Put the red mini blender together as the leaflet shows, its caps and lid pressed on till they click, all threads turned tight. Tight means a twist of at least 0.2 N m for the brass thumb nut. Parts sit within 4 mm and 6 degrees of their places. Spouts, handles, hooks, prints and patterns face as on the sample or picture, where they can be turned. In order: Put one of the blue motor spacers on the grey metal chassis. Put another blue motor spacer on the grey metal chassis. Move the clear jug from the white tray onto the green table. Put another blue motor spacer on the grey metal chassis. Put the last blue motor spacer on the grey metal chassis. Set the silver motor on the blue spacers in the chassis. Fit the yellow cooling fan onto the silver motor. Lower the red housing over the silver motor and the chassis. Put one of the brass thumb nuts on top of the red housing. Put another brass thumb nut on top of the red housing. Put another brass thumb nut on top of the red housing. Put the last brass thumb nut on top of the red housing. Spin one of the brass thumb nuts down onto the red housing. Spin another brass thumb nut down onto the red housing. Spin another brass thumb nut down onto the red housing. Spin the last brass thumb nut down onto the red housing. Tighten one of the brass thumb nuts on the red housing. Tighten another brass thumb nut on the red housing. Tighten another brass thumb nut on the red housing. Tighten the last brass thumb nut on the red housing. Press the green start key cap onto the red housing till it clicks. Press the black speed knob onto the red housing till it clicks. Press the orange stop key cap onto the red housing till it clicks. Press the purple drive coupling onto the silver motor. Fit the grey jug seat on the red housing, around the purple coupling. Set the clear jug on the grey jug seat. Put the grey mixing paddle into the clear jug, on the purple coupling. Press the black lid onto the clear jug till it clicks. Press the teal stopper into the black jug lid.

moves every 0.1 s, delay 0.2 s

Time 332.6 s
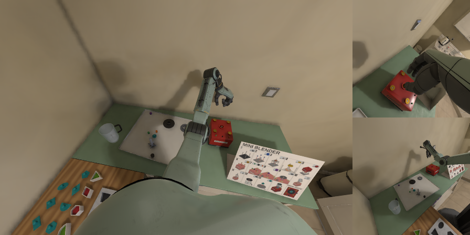C549 R580644406500600500600500499028t519533648i531580649m508580650r486548579e523617326 E471549

hold
R499502498500496500500t501498500i500501500m500502500
R499504496500490500500
R499507494500486500500
R500508493500483500500
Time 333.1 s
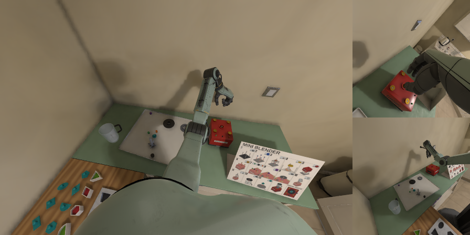C549 R580644405500600500600500501029t519532648i531580649m508580650r486548579e523618325 E471549

R499510492500481500500
R499509492500481500500
R499509492500482500500
R499509492500481501500
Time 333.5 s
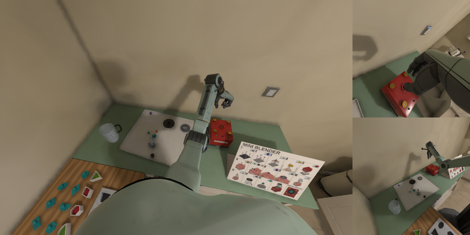C549 R579647403500600500596500526031t520531648i531581649m508582650r486548579e523628318 E471549

R499510493500481501500
R499509493500482500500
R499509493500482500500
R499509492500481501500
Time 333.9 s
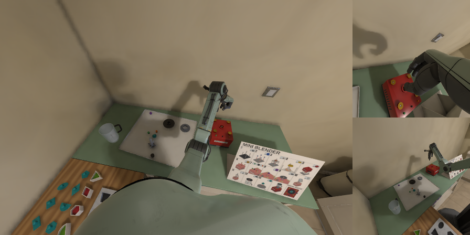C549 R579652399500600500585500553031t520531648i531581649m508582650r486548579e525635311 E471549

R499509492501481501500
R499509492501482500500
R499509493500482500500
R499509493500481501500
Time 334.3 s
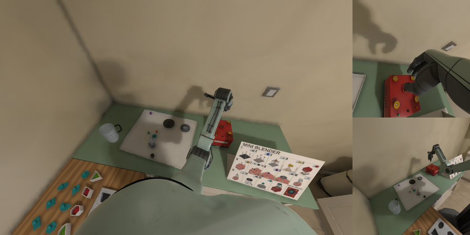C549 R578656396500600500566500575031t520531648i531581649m508582650r486548579e527641304 E471549

R499509493500481501500
R499510492500482500500
R499510492500482500500
R499509493500481501500
